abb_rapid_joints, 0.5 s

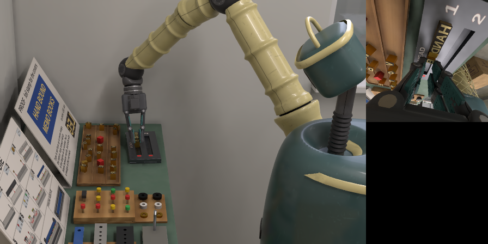R joints 146 17 -21 99 16 -67 36, 645 -447 51, -21 42 -88, -94 -33 7, 16. Torso joints 443. Base. Camera 214 1326 997, 14 -89 -43, -98 -18 5
MoveAbsJ [146.0,17.4,-21.3,99.1,15.9,-67.4,35.8], vmax, fine, tool0;
g_MoveTo 16.0;
Set_torso [442.9];
Set_base [0.0,0.0,0.0];

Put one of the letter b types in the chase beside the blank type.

MoveAbsJ [147.7,19.6,-21.2,100.8,16.5,-63.9,33.1], vmax, fine, tool0;
g_MoveTo 0.2;
